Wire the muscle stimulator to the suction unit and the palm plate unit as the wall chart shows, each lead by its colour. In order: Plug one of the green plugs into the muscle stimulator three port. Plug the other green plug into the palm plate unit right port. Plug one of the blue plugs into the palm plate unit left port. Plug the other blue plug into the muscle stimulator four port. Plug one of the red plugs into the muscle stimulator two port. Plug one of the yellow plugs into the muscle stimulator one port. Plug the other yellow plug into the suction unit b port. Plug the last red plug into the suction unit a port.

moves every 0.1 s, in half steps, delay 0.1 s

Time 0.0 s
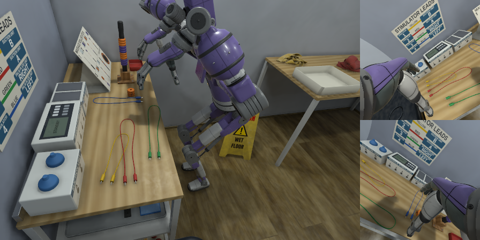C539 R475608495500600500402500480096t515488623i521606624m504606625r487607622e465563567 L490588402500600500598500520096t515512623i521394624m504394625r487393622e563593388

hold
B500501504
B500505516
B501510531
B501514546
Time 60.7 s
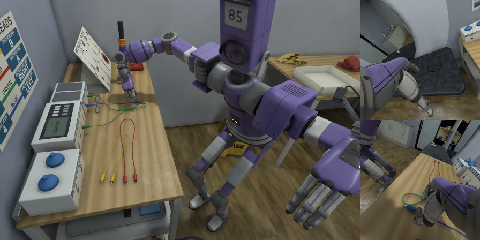C539 R449673502524597505520501402014t517527606i517567608m506543574r490540566e496602531 L570588305500600500579500562096t515512623i521394624m504394625r487393622e641593325

hold
R501508503
R503520503
R505534504
R506542507
R506542507
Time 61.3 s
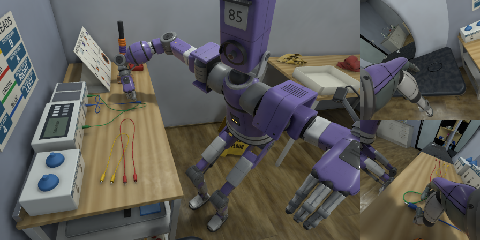C539 R449677502524597505520500402014t517527606i517567608m506543574r490540566e495603531 L570588305500600500579500562096t515512623i521394624m504394625r487393622e641593325

R503536503
R500524500
R500516500
R504508502
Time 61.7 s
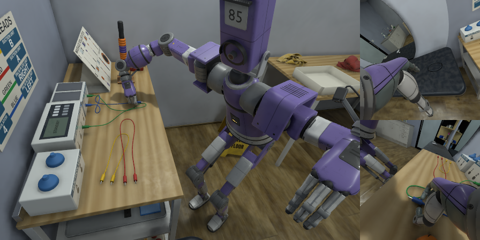C539 R450685503524597505520500402014t517527606i517567608m506543574r490540566e493604529 L570588305500600500579500562096t515512623i521394624m504394625r487393622e641593325

R506506502500502500500
R509504504
R511504505
R511506505
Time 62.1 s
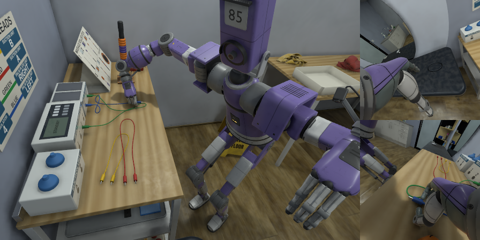C539 R451685503524597504519500402013t517527606i517567607m506543574r490540566e494603530 L570588305500600500579500562096t515512623i521394624m504394625r487393622e641593325

hold
R506506502
hold
Ri499501502
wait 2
Rt500505500i500496501
hold
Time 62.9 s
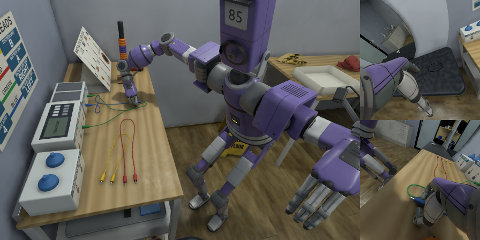C539 R452685503524597504519499402013t517527606i517567607m506543574r490540566e494603530 L570588305500600500579500562096t515512623i521394624m504394625r487393622e641593325

Ri500496501
Ri500501501
Ri500502500
Rt501502500
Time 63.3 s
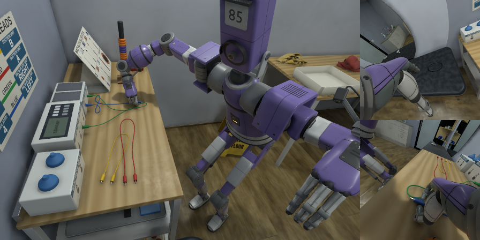C539 R452685503524597504519499402007t517532606i518565607m506543574r490540566e494603530 L570588305500600500579500562096t515512623i521394624m504394625r487393622e641593325

hold
Rt500503500i500501501
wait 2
Ri500501501
hold
R504506502t500501500
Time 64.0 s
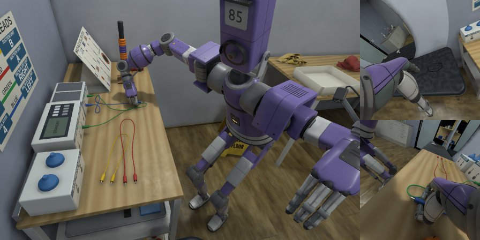C539 R452685503524597504519500402005t517536606i517567606m506543574r490540566e494603530 L570588305500600500579500562096t515512623i521394624m504394625r487393622e641593325

Rt500498499i500499501
Rt501505496i501493498m500500498r500500498
Rt502512493i503487495m500500497r500500497
Rt502517490i503483492m500500497r500500497
Rt502515492i503485493m500500497r500500497
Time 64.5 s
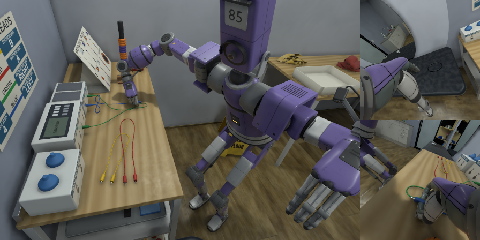C539 R452686503524597504519500402000t518539603i519563605m506543571r490540564e494603530 L570588305500600500579500562096t515512623i521394624m504394625r487393622e641593325

R501502503502496501500m500500497r500500497
R501496503504490502500t502515491i502484493m500500497r500500497
R501486498507480505500t502516490m500500497r500501497
R501476494509472508500t503516489m500500497r500501497
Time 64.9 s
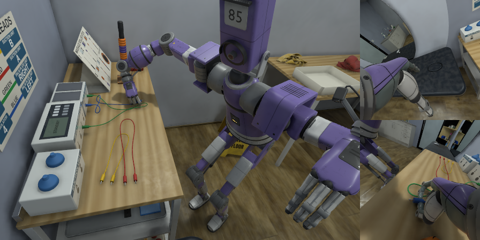C539 R452685504523597506522501402000t518540605i526561605m506543568r490540560e494603530 L570588305500600500579500562096t515512623i521394624m504394625r487393622e641593325

R498470490510466511500e507500505
R496468489510464511500m500500497r500501498
R493470486511466509500
R492472483511464509500
